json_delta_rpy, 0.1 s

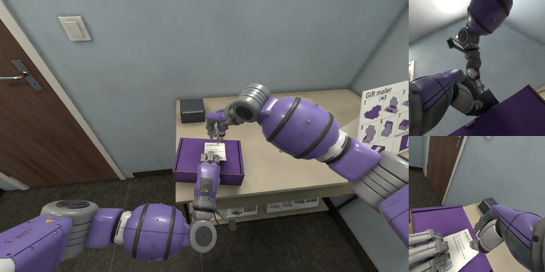R 542 2 950, -1 0 -100, 78 63 -1, 14, tips 15 32 124, 21 62 125, 4 61 125, -12 61 122. L 468 2 923, 93 -3 -38, -38 1 -93, 0, tips 16 -40 123, 21 -51 125, 5 -50 124, -12 -47 120. Base. Camera 148 7 1359, 70 6 -72, 9 -100 0

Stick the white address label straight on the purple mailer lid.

{}
